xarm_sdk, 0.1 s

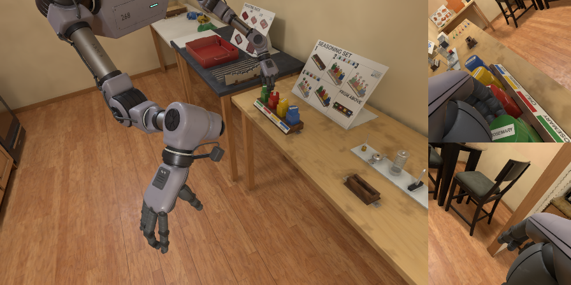R 576 -420 323, 13 -4 -99, -2 -100 3, 96, tips 15 -12 123, 26 105 124, 5 106 125, -16 106 122, -40 102 103. L 276 504 111, 1 1 -100, -81 58 0, 37, tips 16 -17 124, 23 -70 125, 5 -68 125, -12 -43 56, -28 -40 50. Base. Camera 872 -584 809, -53 55 -64, 79 60 -13
right.set_servo_cartesian([576.4, -419.6, 323.3, 178.0, -7.5, -1.2])
right.set_gripper_position(850)
right.move_thumb(15.0, -12.0, 123.1)
right.move_index(25.9, 105.4, 124.4)
right.move_middle(5.0, 106.3, 125.3)
right.move_ring(-16.1, 106.2, 121.7)
right.move_little(-39.7, 102.0, 103.2)
left.set_servo_cartesian([275.6, 504.2, 110.6, 179.9, 0.7, -125.6])
left.set_gripper_position(326)
left.move_thumb(16.2, -17.3, 124.3)
left.move_index(22.5, -70.0, 125.4)
left.move_middle(5.0, -68.2, 124.8)
left.move_ring(-11.8, -42.9, 55.5)
left.move_little(-27.8, -40.4, 50.4)
base.move(0.0, 0.0, 0.0)

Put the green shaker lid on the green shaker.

right.set_servo_cartesian([576.0, -420.1, 323.5, 178.1, -7.5, -1.2])
left.set_servo_cartesian([275.4, 501.9, 108.5, 180.1, 0.1, -149.1])
left.set_gripper_position(193)
left.move_thumb(18.0, -47.9, 116.2)
left.move_index(21.5, -55.4, 121.4)
left.move_middle(5.0, -55.2, 120.0)
left.move_ring(-11.7, -43.0, 55.4)
left.move_little(-27.6, -40.4, 50.3)
base.move(0.1, 0.0, 0.0)
